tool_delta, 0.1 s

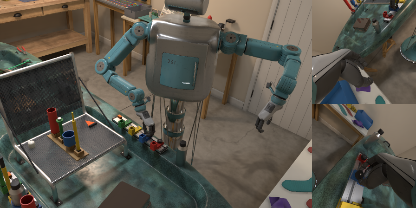R 22 1036 1256, -1 100 -1, 58 0 -81, 14, tips 10 32 123, 26 66 126, 5 56 122. L 566 818 1091, 25 95 19, 75 -31 58, 40, tips 15 -19 124, 24 -74 125, 6 -74 126. Base. Camera 1066, 4 55 83, 100 -6 0

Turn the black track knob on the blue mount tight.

R507500500500501499504t500498500i501501500m500504501 L500501500500500500499t500499500i500500500m500501500 B500500500
